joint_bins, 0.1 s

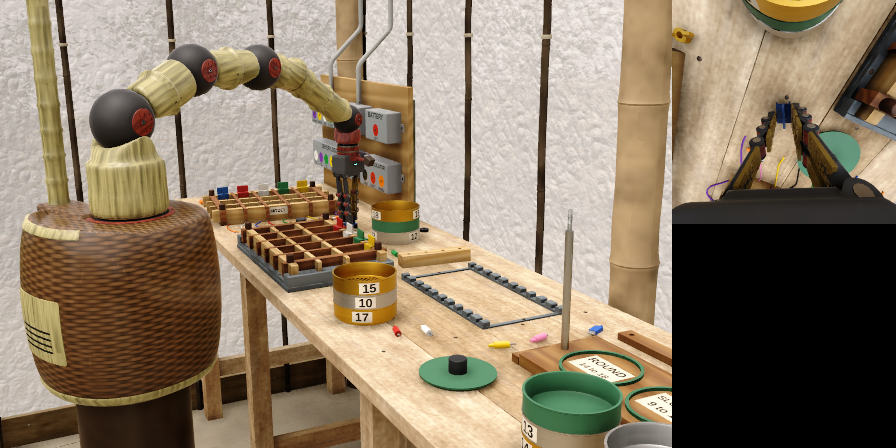R joints -11 67 14 38 0 60 -83, 838 155 44, 0 0 -100, -100 -7 0, 24. Torso joints 302. Base. Camera -814 -1468 605, 68 69 -25, 71 -71 -3

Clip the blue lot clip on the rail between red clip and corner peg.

128 127 129 129 128 127 128 0 128 128 128 128
